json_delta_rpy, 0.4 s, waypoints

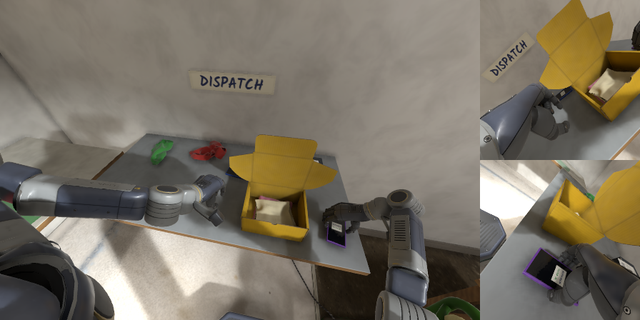R 501 -304 32, 0 0 -100, 23 97 0, 62, tips 15 9 124, 21 87 125, 4 87 125, -12 87 122, -28 83 109. L 436 143 203, 23 -7 -97, -93 27 -24, 15, tips 15 -25 124, 16 -69 125, 6 -43 74, -10 -40 66, -21 -39 60. Base. Head 10 42. Camera 116 14 682, 73 13 -67, 17 -98 0

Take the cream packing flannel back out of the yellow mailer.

{"right": {"position": {"x": -0.2, "y": -0.3, "z": -16.4}, "rotation": {"roll": -0.1, "pitch": -0.1, "yaw": 0.0}, "grip": 0.50, "thumb": {"thumb_x": 0.4, "thumb_y": 27.1, "thumb_z": -4.1}, "index": {"index_x": 0.2, "index_y": -15.8, "index_z": -0.9}, "middle": {"middle_x": 0.1, "middle_y": -7.9, "middle_z": -1.0}, "ring": {"ring_x": 0.0, "ring_y": -3.1, "ring_z": -0.1}, "little": {"little_x": 0.0, "little_y": 0.1, "little_z": 0.0}}, "left": {"position": {"x": -0.1, "y": 0.3, "z": 0.0}, "thumb": {"thumb_x": -0.1, "thumb_y": 0.0, "thumb_z": 0.0}, "index": {"index_x": -0.6, "index_y": -0.3, "index_z": -0.4}, "middle": {"middle_x": 0.0, "middle_y": -0.1, "middle_z": 0.2}, "ring": {"ring_x": 0.0, "ring_y": 0.0, "ring_z": -0.1}, "little": {"little_x": 0.2, "little_y": 0.1, "little_z": 0.1}}, "base": {"forward": 0.1, "left": 0.2, "turn_left": 0.0}}
